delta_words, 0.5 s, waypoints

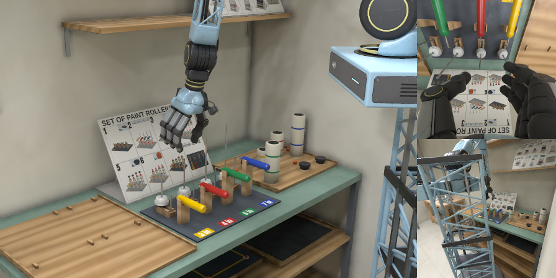R -69 511 1530, -17 98 11, -70 -4 -72, 68, tips 0 -46 176, 30 44 178, 0 45 178, -30 44 178. Base. Camera 750, 0 32 95, 100 -1 0

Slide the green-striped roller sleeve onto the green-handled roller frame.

R right 168 up 16 away 108 tipnear 3 tipright 5 open 1t500500500i500500500m500500500r500500500 B500500500
